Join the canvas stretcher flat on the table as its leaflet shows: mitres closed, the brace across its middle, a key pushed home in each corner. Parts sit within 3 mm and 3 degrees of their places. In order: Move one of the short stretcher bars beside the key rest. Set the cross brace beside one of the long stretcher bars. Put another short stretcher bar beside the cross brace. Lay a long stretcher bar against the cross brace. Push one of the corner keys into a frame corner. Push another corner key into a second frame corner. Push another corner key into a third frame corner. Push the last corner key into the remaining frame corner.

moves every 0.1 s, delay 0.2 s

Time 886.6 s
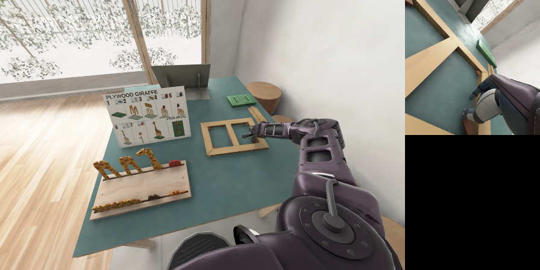C548 R573659384518598505504494600011t513523605i512557606m505536562r492534555l482533550e578573309 E476548

hold
hold
hold
R501499498
R502498497
R503498497
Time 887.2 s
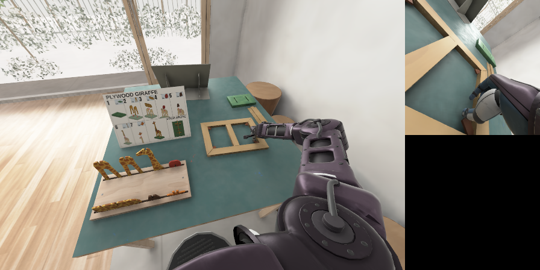C548 R574659383518598505504494600011t513523605i512557606m505536562r492534555l482533550e579572308 E476548

R503498497
hold
hold
R495497502
R492493504
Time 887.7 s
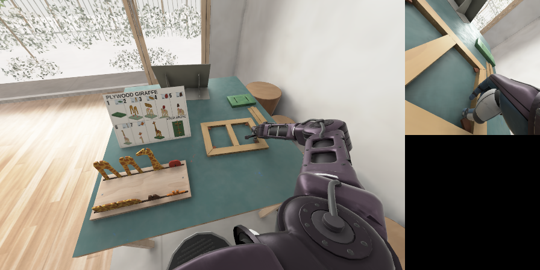C548 R575658382518598505504494600011t513523605i512557606m505536562r492534555l482533550e581572307 E476548

R490486505
R491480505
R492477504e502486502
R493478504
R495485502
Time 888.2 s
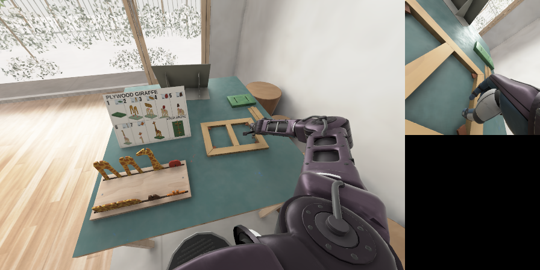C548 R572652384518598505504494600011t513523605i512557606m505536562r492534555l482533550e580570308 E476548

hold
hold
hold
R493500485499500500500
R486501470
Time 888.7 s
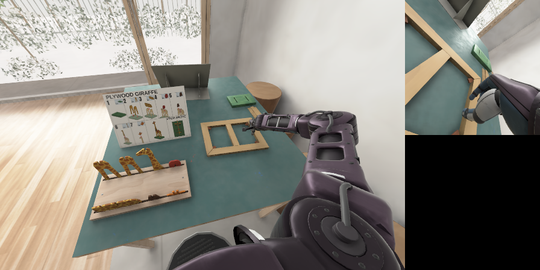C548 R570648385518598505504494600011t513523605i512557606m505536562r492534555l482533550e581566308 E476548

R481501458498501500500
R479502453
R478502452498501500500
R479504453498501500500
R481506457497501500500
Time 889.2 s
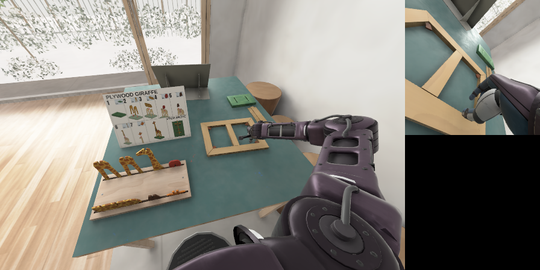C548 R563648369518598503505496600011t513523605i512557606m505536562r492534555l482533550e587565303 E476548

R483510463
R487514472498501500500
R489518480498501501500
R493519489
R496518496e491507508
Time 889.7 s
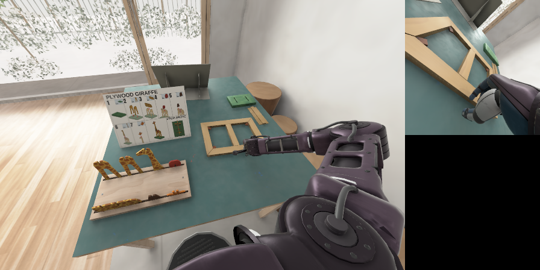C548 R555653351518598500506499600011t513523605i512557606m505536562r492534555l482533550e590566299 E476548

R498512502
R499505504
R499500503
R499499502
R499499502
